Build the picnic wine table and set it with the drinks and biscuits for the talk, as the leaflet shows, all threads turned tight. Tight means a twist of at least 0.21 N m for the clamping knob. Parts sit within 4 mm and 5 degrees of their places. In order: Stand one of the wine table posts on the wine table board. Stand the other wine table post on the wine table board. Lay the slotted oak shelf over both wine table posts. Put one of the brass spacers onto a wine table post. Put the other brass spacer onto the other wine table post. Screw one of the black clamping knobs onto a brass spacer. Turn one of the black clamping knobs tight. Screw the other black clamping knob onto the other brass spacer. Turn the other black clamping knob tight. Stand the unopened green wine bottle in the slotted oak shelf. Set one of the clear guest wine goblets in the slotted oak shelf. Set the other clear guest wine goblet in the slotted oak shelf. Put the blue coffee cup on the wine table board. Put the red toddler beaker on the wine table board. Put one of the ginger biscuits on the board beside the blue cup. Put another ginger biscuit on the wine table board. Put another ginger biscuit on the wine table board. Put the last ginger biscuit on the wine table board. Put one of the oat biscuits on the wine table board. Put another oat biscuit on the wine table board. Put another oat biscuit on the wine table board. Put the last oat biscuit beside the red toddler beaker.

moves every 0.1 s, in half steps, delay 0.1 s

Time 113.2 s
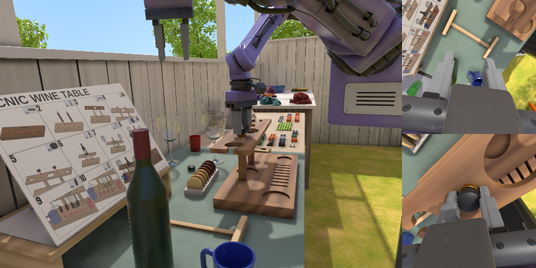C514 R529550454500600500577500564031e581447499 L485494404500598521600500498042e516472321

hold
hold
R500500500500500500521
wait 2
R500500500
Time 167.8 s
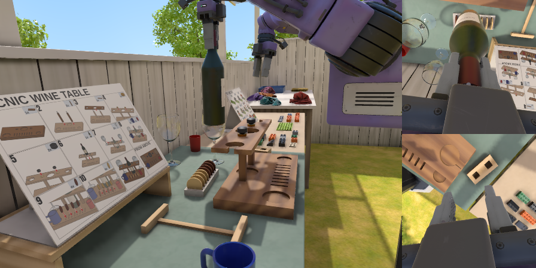C514 R560510530482598491453500588044e653471540 L510485471500600500454500411029e511453390

L593506505500548500500
L593508500500546500500
L590508499500544500500e499512514
L579506499500536500500e500512516
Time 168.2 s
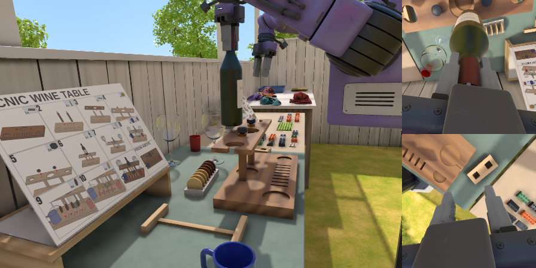C514 R560510530482598491453500588044e653471540 L526487473500600500432500427029e512453392

L561504499500528500500e500510513
L540500499500518500500e503502510
L521496498500510500500e503500505
Le503498501
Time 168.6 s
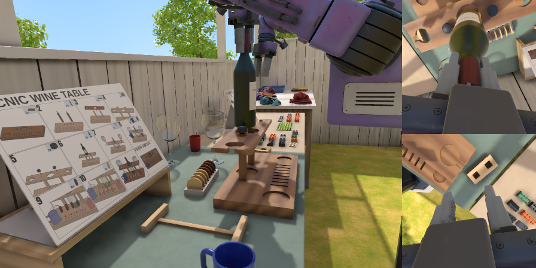C514 R560510530482598491453500588044e653471540 L535489473500600500421500439029e512456395

hold
hold
hold
hold
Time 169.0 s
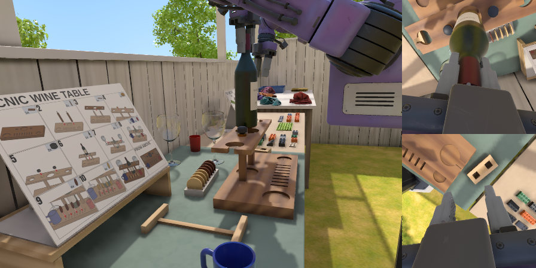C514 R560510530482598491453500588044e653471540 L536489473500600500420500440029e512456395

hold
hold
L503492496
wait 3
L502492499500502500500
L502492499500510500500
L504492498500518500500
L503492496500530500500
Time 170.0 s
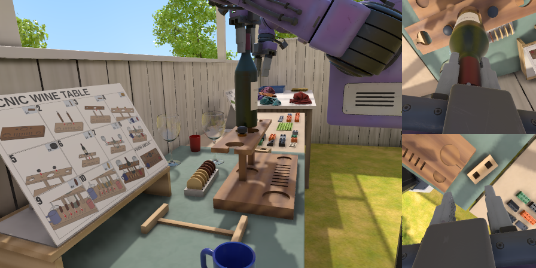C514 R560510530482598491453500588044e653471540 L536489472500600500419500441029e512456395

L503492496500538500500
L503492496500542500500
L502492499500542500500
L502492499500540500500
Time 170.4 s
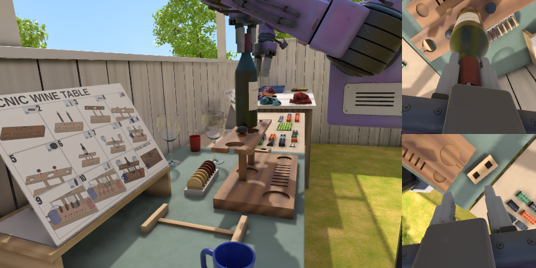C514 R560510530482598491453500588044e653471540 L536489472500600500408500460029e511459396

L502492499500536500500
L503494496500528500500
L503498496500520500500
L503500496
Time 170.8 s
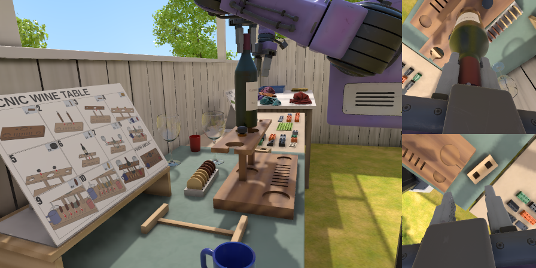C514 R560510530482598491453500588044e653471540 L536489472500600499402500479029e510461397

L502504499
L502506499
L502506499
L501506497
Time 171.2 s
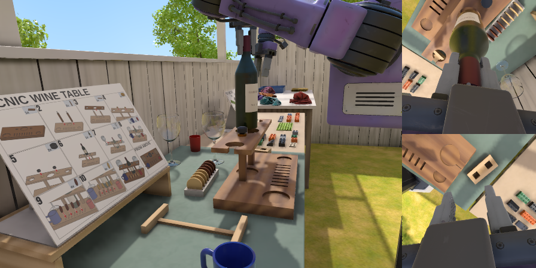C514 R560510530482598491453500588044e653471540 L536491472500600500402500483029e509462397

L501506497
L501506497
L503506496
L504506498
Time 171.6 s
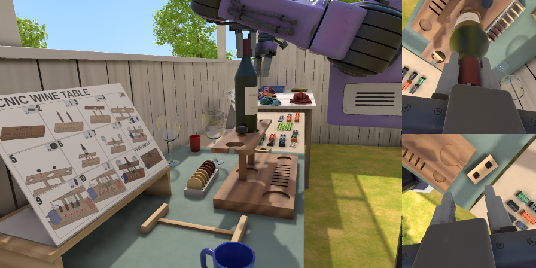C514 R560510530482598491453500588044e653471540 L536493472500600500402500483029e509464397

hold
hold
hold
L501492497
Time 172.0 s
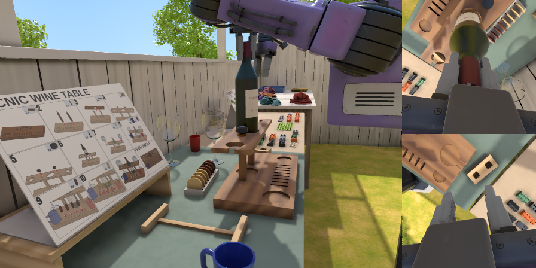C514 R560510530482598491453500588044e653471540 L536495472500600499402500483029e508464397

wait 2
L501508497
L501532497e486534499
L501558497499500498500e480554501
L502574499e480566504
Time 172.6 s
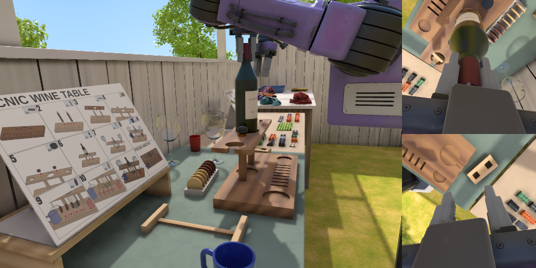C514 R560510530482598491453500588044e653471540 L536497472499600500402499483029e507466397

L502582499e482562500
L502584499e484564500
L503584496e486558494
L503584496
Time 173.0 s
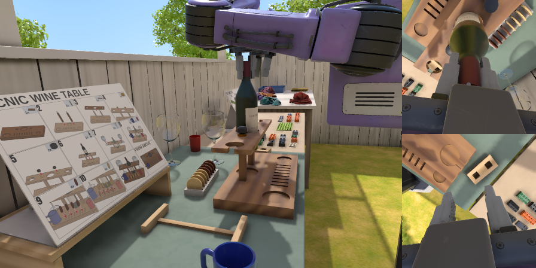C514 R560510530482598491453500588044e653471540 L536513472500600499402500483029e503481398

L501574497
L502560499
L502542499
L504528498
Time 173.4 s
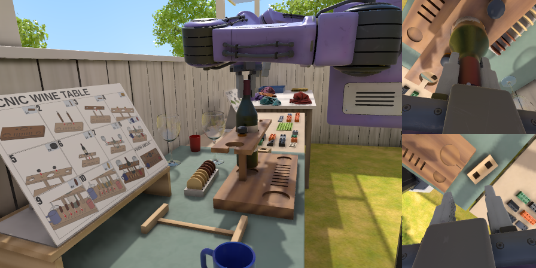C514 R560510530482598491453500588044e653471540 L536527472500600499402500483029e502489397

L504518498
L503514496
L501508497
hold
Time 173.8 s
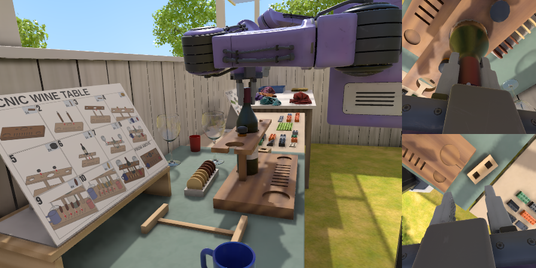C514 R560510530482598491453500588044e653471540 L536532472501600499402500483029e502491397

L502496499
hold
hold
hold
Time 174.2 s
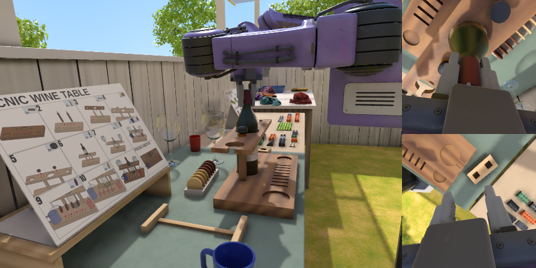C514 R560510530482598491453500588044e653471540 L536532472500600499402500483029e502491397

L500492500500492500500
L500490500500484500500
L500490500500472500500e500494500
L500490500500464500500e500490500
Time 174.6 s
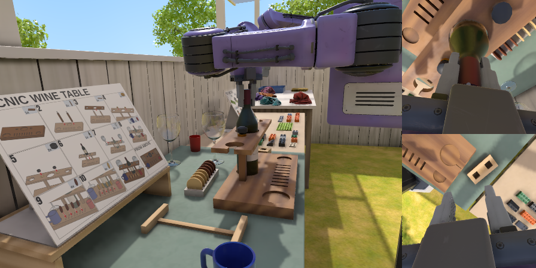C514 R560510530482598491453500588044e653471540 L536532472501600499403501477029e502491397

L502492499500462500500e500490500
L502492499500464500500e499484498
Re498504501 L501496497500474500500e498484496
L501496497500482500500
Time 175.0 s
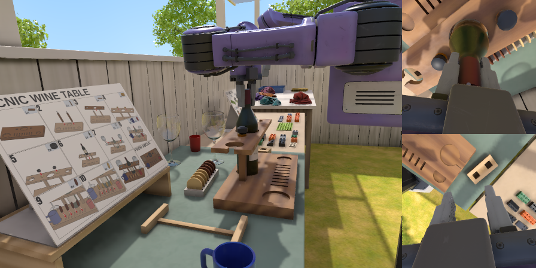C514 R560510530482598491453500588044e653470540 L536532472501600499410501456029e502489397

hold
hold
hold
hold
L502492499
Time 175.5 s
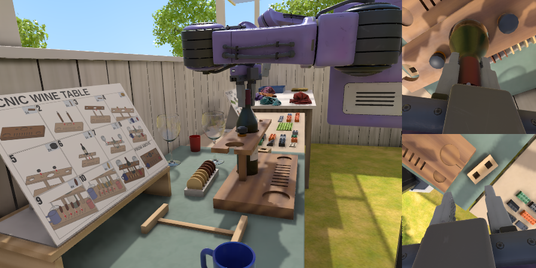C514 R560510530482598491453500588044e653471540 L536532472501600500412501452029e502489396

hold
hold
hold
R501498497500498500540 L501500497500500500519
R501498497500498500540
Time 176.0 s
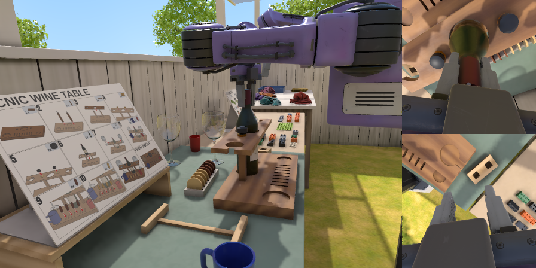C514 R560510530482598491453500588046e653471540 L536532472501600500412501452047e502488396

R502500499500500500540
R500500500500500500517
hold
L500500500
